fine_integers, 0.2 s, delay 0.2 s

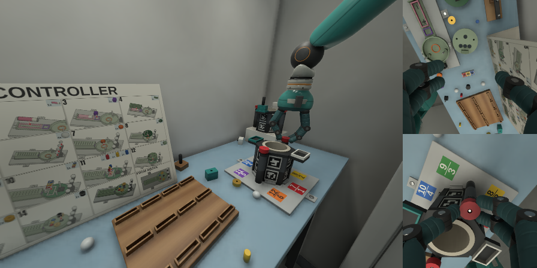R 260 -559 129, 1 1 -100, -92 -38 -2, 17, tips 0 -19 146, 12 16 146, -12 14 146. L 478 165 293, 0 0 -100, 87 -50 0, 62, tips 0 40 145, 12 -39 146, -12 -39 146. Base. Head -46 20. Camera 173 -67 289, 65 -67 -34, -72 -70 0
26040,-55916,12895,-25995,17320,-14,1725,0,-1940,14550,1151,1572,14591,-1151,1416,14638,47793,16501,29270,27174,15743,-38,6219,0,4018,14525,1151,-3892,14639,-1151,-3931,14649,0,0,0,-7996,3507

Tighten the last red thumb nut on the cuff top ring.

26041,-55952,12938,-28829,12041,-61,3051,0,-2585,14558,1151,2314,14585,-1151,2500,14634,47787,16500,29259,27175,15743,-40,6261,0,4069,14559,1151,-3928,14642,-1151,-3957,14648,1,0,1,-7992,3507
